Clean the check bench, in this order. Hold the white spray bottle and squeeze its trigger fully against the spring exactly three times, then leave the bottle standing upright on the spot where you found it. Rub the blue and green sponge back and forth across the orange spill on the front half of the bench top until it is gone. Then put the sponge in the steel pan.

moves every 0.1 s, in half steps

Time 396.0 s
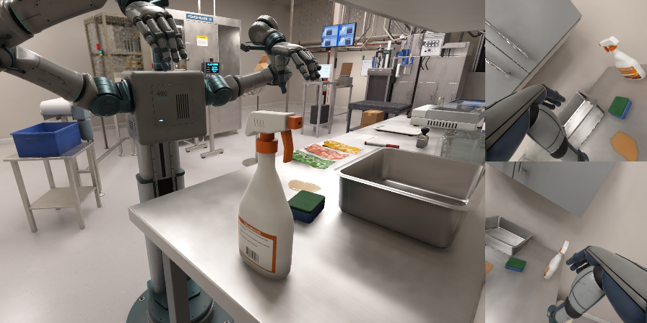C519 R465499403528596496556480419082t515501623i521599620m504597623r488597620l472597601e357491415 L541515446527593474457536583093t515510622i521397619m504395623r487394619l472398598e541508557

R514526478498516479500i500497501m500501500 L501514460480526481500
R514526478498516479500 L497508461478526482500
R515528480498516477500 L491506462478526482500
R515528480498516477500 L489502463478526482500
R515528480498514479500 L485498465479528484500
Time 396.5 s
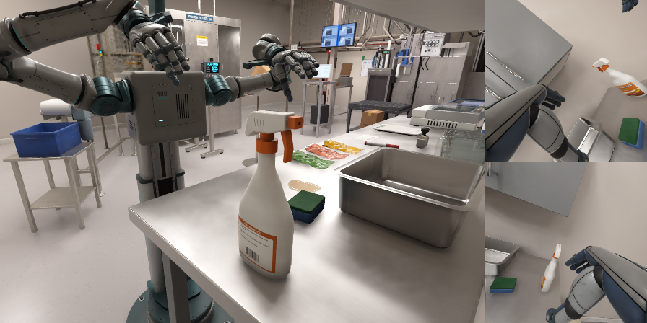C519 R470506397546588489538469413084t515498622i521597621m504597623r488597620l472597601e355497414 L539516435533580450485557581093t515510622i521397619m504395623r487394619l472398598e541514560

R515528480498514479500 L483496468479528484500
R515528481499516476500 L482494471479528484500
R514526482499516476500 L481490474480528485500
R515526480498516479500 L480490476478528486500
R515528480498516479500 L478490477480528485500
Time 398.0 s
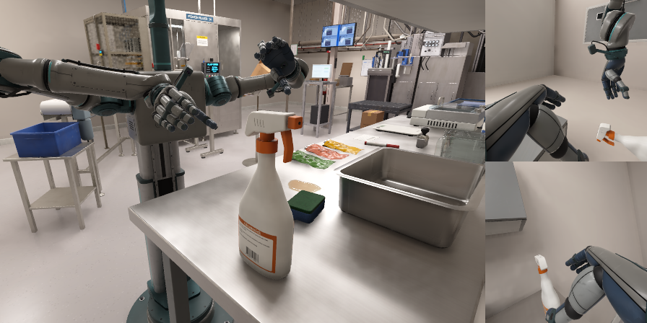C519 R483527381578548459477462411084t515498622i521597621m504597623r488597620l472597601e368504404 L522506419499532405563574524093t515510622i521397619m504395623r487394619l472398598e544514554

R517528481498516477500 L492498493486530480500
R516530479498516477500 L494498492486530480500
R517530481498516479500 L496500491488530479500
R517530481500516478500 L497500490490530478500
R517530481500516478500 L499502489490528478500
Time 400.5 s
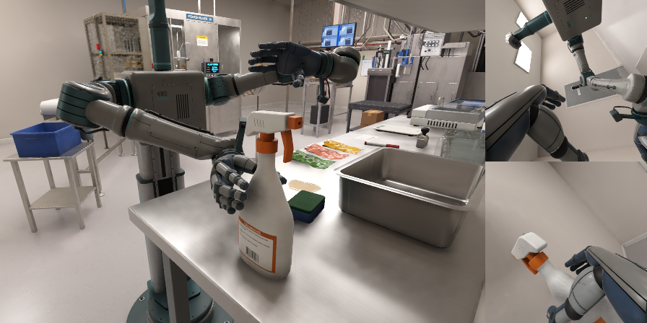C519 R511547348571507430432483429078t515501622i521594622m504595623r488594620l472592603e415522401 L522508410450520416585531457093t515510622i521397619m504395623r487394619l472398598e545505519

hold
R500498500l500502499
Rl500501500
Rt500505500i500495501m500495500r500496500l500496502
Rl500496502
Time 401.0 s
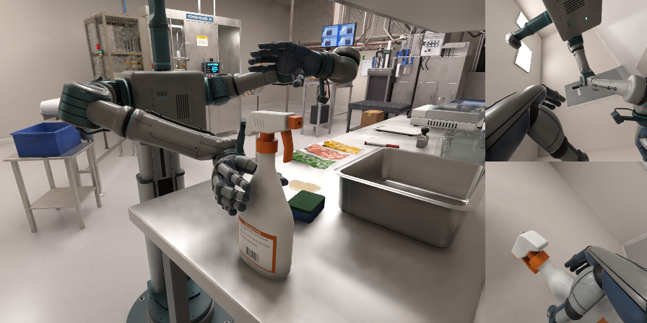C519 R511547348571507430432483429076t515502622i521592622m504593623r488593620l472593603e415523401 L522508410450520416585531457093t515510622i521397619m504395623r487394619l472398598e545505519

Ri500495501m500495500r500496500l500496502
Rt500503500i500495500m500495500r500496500l500496501
Rt500503500i500495500m500495500r500496500l500496501
Rt500503500i500496500m500495500r500496500
Rt500503500i500495500m500495500r500496500l500501500
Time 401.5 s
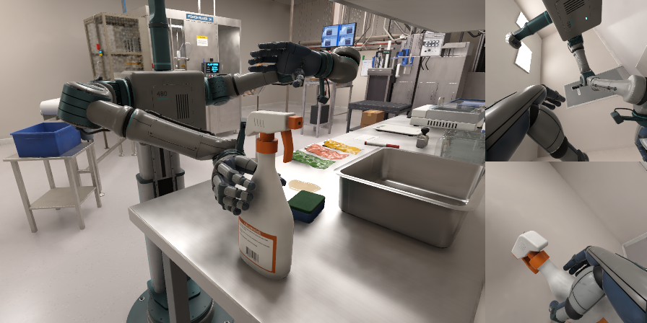C519 R511547348571507430432483429060t515509622i521583623m504584623r488586620l472586605e415523401 L522508410450520416585531457093t515510622i521397619m504395623r487394619l472398598e545505519

Rt500503500i500494500m500495500r500496500
Rt500503500m500495500r500496500l500500501
Rt500504500i500495500m500495500r500496500l500497501
Rt500504500i500495500m500495500r500495500l500496501
Rt500504500i500495500m500495500r500495500l500495501
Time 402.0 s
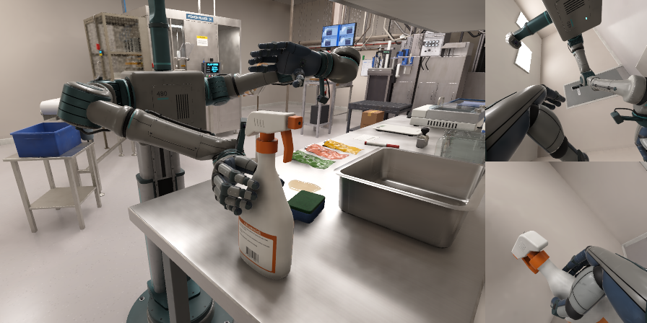C519 R511547348571507430432483429046t515514622i521575623m504576623r488579620l472584606e415523401 L522508410450520416585531457093t515510622i521397619m504395623r487394619l472398598e545505519

Rt500503500i500495500m500495500r500495500
Rt500501500i500495500m500495500r500495500l500499500
Rt500498500i500495500m500495500r500494500l500497501
R500500500i500495500m500495500r500494500l500486502
Ri500495500m500495500r500494500l500486501
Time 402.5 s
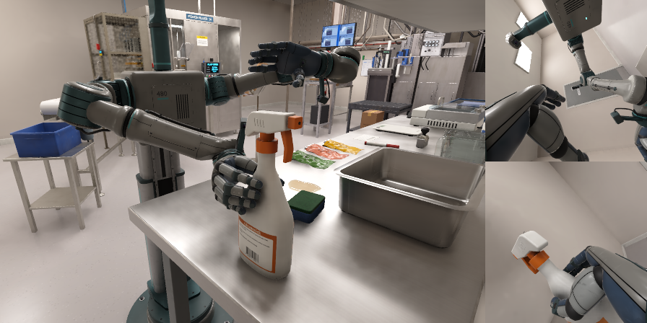C519 R511547348571507430432483429040t516514622i521568623m504569623r488571620l472576607e415523401 L522508410450520416585531457093t515510622i521397619m504395623r487394619l472398598e545505519

Ri500499500m500495500r500494500l501496500
Rt500509499i500496499m500498499r500493500l501494500
Rt501524495i499489497m500495498l500495500
Rt503536489i499482495m500491496r500494498
Rt503537487i499480494m500489496r500491497l500497500
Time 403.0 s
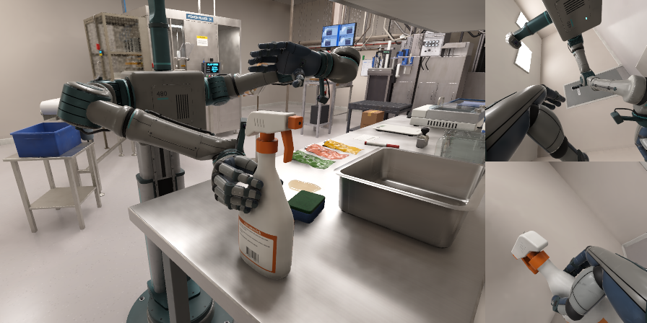C519 R511547347571507430432483429034t516517622i520566623m504567623r487567620l472566608e415523401 L522508410450520416585531457093t515510622i521397619m504395623r487394619l472398598e545505519

R500498504t503538486i500477493m500487495l501496500 L498502496
R492482515500496500500r501492498 L489508481
R482466527500490500500t502538486l501493499 L476518460
R467464543499480498500m501488496l501496500e437480484 L463526442
R456476557499470498500e412486483 L452530432
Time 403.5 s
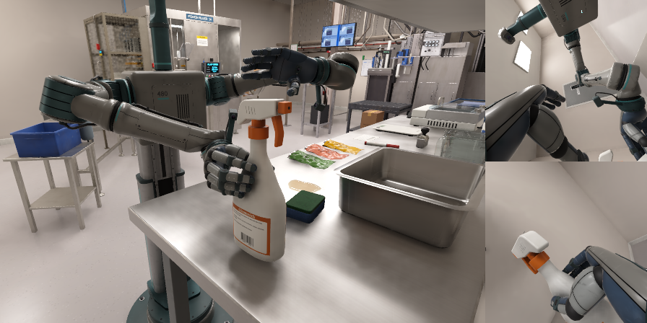C519 R507543355578508438440482422034t516515623i523563623m504565623r487565620l472564608e407519399 L516512400449520416584531456093t515510622i521397619m504395623r487394619l472398598e543505512

R451488564499466498500e407492487 L450534429
R454490562499466498500e408496493 L454532431
R464492553499470498500 L464526444
R473494540499478498500 L475518461
R486492522499488498500 L489508481
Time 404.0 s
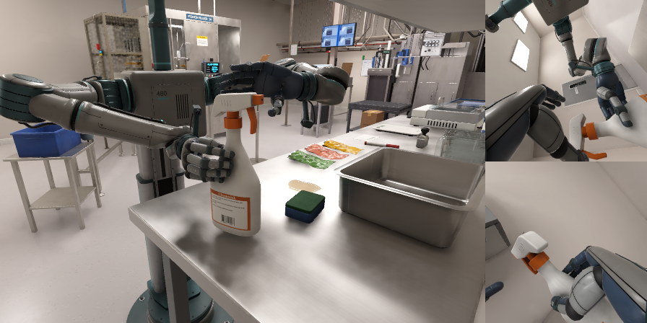C519 R497542369591507460461483409034t516515623i523563623m504565623r488565620l472563608e386518398 L507519385449520416584531456093t515510622i521397619m504395623r487394619l472398598e538508496

hold
L501500502
hold
hold
Rt503541485i497480494m501490497l502498500
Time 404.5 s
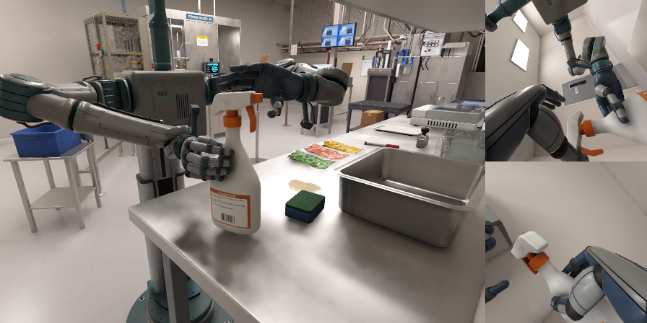C519 R498542369592507460462483409034t516515623i523563623m504565623r488565620l472563608e385518398 L507520385450520416585531457093t515510622i521397619m504395623r487394619l472398598e538508495

L497498504
R499494503 L498498505
hold
hold
hold
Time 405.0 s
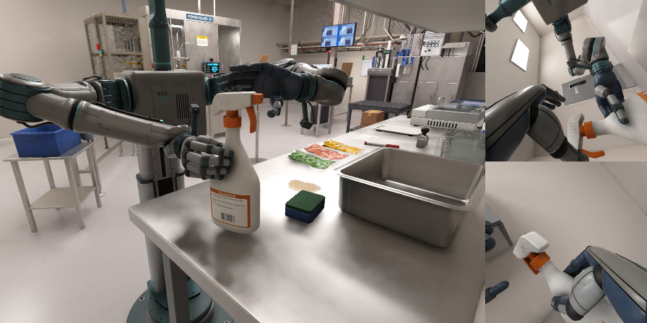C519 R497542369592507460462483409034t515516622i520564623m504565623r488565620l473563608e385518398 L507520385450520416585531457093t515510622i521397619m504395623r487394619l472398598e538508496

L489506481498502501500
L480514463497504504500
L472518456497504504500
L472514456
L473508462498502501500
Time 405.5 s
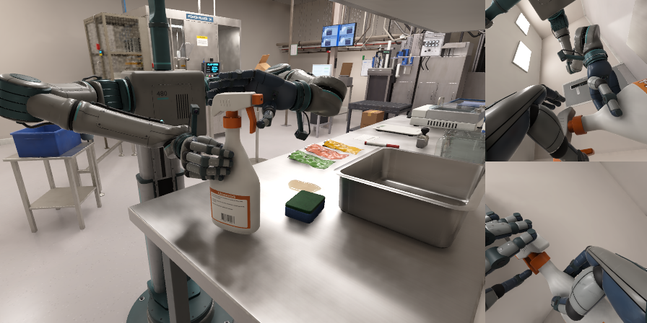C519 R497542369592507460462483409034t515516622i520564623m504565623r488565620l473563608e385518398 L501523375447518417583532454093t515510622i521397619m504395623r487394619l472398598e532512485

Rm500489495l500499500 L476506469
L485502483
hold
hold
L499498503t500499500
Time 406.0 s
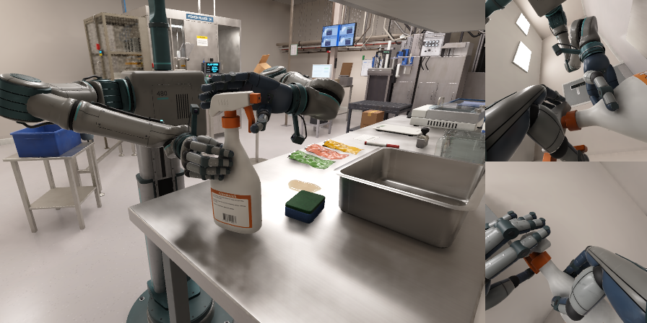C519 R497542369592507460462483409034t515516622i520564623m504565623r488565620l473563608e385518398 L499524372447517417582532453093t515511622i521397619m504395623r487394619l472398598e528514480

Li500504501m500505500r500505500l500503502
hold
Li500503501m500505500r500505500l500503502
Lm500505500r500504500l500504502
Rm501490496l499499500 Lm500505500r500505500
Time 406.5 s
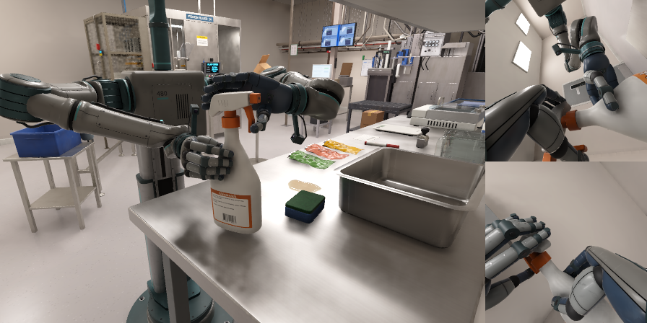C519 R497542369592507460462483409034t515516622i520564623m504565623r488565620l473563608e385518398 L499524372447517417583532453093t515510622i521400620m504402623r488402620l472403601e528514480

Li500503501m500505500r500504500l500503502
Li500504501m500505500r500504500l500502501
Li500504501m500505500r500504500l500503501
Li500503501m500505500r500504500l500504501
Lm500505500r500504500l500502501
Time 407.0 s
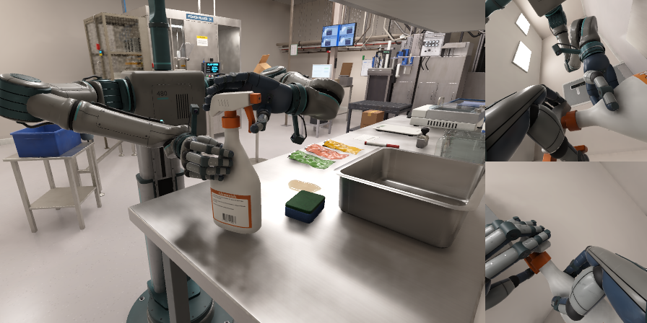C519 R497542369592507460462483409034t515516622i520564623m504565623r488565620l472563608e385518398 L499524372447517417583532453089t515511622i521405621m504409623r488408620l472408603e528514480

Lt500492502i500501500m500501500l500502501
Lt500476503i500508502m500505500
Lt501460501i499516502m500509500
Lt502457499i499519502m500512499
Lt499464497i500521502m500515498r500501500l500501500
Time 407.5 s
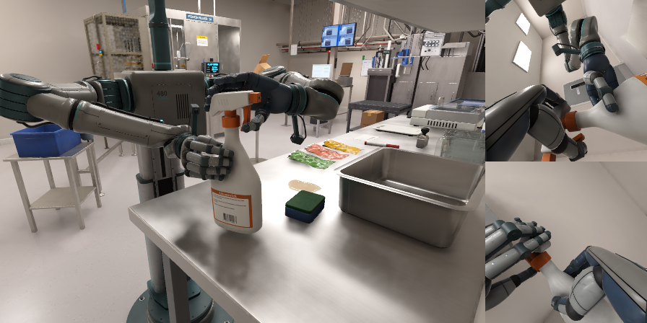C519 R498542369592507460462483409034t515516622i520564623m504565623r488565620l472563608e385518398 L499524372447517417582532453073t519497624i520408622m504411623r488411620l472410604e528514480

Lt496469496i500521501m501517498r500503500l500503501
Lt495469496m501516498l500502501
hold
hold
Lt495475498i500512501m501510499
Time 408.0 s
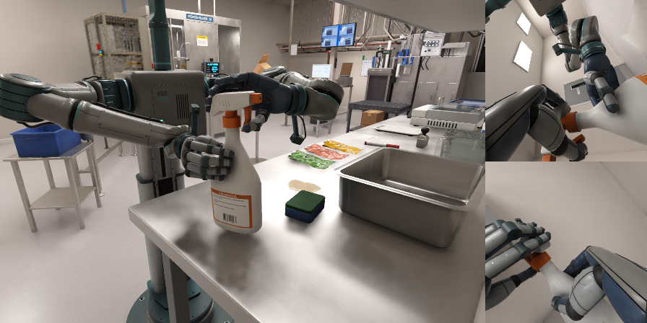C519 R498542369592507460462483409034t515516622i520564623m504565623r488565620l472563608e385518398 L498524372446517417582533453072t519499624i520411623m504413623r488413620l472412605e528514480

Lt498491501i500504501m500503500
Lt500501500i500499500m500499500r500499500l500499500
Lt500503501i500498500m500497500r500496500l500497499
Lt501499501i500498500m500496500r500494500l500495498
Lt500498501i500489497m500486500r500489500l499489495
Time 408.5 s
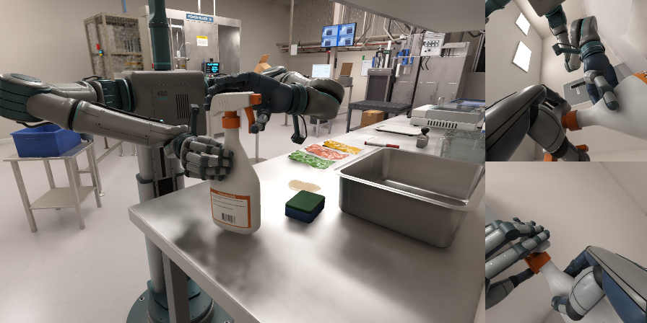C519 R497542369592507460462483409034t515516622i520564623m504565623r488565620l472563608e385518398 L499524372447517417583532453088t517510622i521405622m504408623r488410620l472409604e528514480

Lt500497501i500489497m500486500
Lt499499500m500492500r500494500l500494497
Lt499500499i501500500r500496500
Li500503501r500496500
Lt499499500r500497500
